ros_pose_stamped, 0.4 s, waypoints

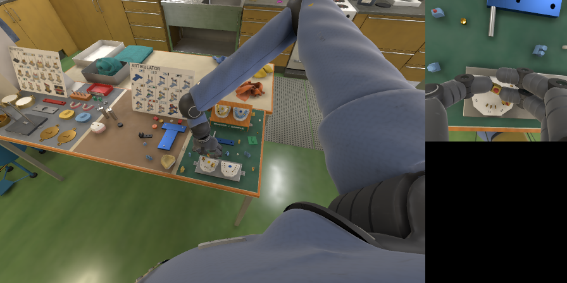R 595 -181 61, 13 -17 -98, -51 -86 8, 6, tips 0 -17 159, 15 9 159, -15 15 160. Base. Head -20 52. Camera 128 -31 798, 58 -21 -79, -34 -94 0
pose: {position: {x: 0.5948, y: -0.1811, z: 0.0609}, orientation: {x: 0.960, y: -0.260, z: 0.086, w: 0.066}}
gripper: {position: 0.0064}
thumb: {thumb_x: 0.0000, thumb_y: -0.0167, thumb_z: 0.1586}
index: {index_x: 0.0152, index_y: 0.0089, index_z: 0.1594}
middle: {middle_x: -0.0152, middle_y: 0.0155, middle_z: 0.1603}
base: {forward: 0.0000, left: 0.0000, turn_left: 0.000}
head: {pan: -0.349, tilt: 0.906}

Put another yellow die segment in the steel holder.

pose: {position: {x: 0.5636, y: -0.1983, z: 0.0479}, orientation: {x: 0.977, y: -0.184, z: 0.088, w: 0.062}}
gripper: {position: 0.0000}
thumb: {thumb_x: 0.0000, thumb_y: -0.0126, thumb_z: 0.1568}
index: {index_x: 0.0152, index_y: 0.0077, index_z: 0.1584}
middle: {middle_x: -0.0152, middle_y: 0.0105, middle_z: 0.1585}
base: {forward: 0.0000, left: -0.0001, turn_left: -0.001}
head: {pan: -0.340, tilt: 0.907}
